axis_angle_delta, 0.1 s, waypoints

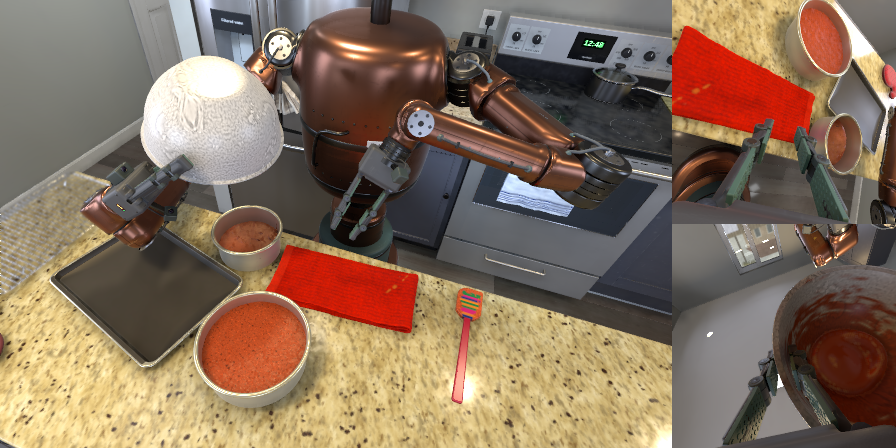R 607 -195 353, -4 80 60, -100 -7 1, 18. L 447 54 136, 43 -36 -83, 2 -91 41, 37. Camera 1029 175 712, -70 -18 -70, -28 96 4

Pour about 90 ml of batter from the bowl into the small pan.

right position: 0.5 -0.7 1.0; rotation: 0.42 -0.51 -0.75 5.8; gripper: 0.0
left position: 0.0 0.0 0.0; gripper: 3.6
